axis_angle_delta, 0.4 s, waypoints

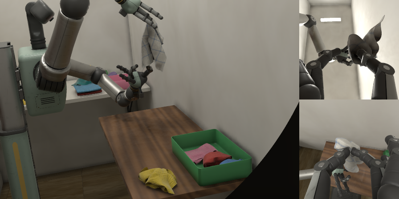R 526 -121 529, 71 19 -67, 20 -98 -6, 0, tips 0 -7 145, 23 78 145, 0 11 146, -23 78 145. L 480 -100 324, 4 -72 70, 100 6 1, 33, tips 0 26 145, 23 -102 129, 0 -25 147, -23 -101 131. Base. Camera -3 -1859 686, 27 92 -27, 95 -30 -9

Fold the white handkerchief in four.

right position: 0.0 0.0 0.0; thumb: 0.0 0.8 -0.3; index: 0.0 0.0 0.0; middle: 0.0 -1.2 -0.5; ring: 0.0 0.0 0.0
left position: -0.1 -0.1 0.0; rotation: 0.75 0.66 -0.08 0.1; gripper: 3.3; thumb: 0.0 0.0 0.0; index: 0.0 0.0 0.0; middle: 0.0 -0.1 0.0; ring: 0.0 -0.2 -0.2
base: 0.0 0.0 0.0
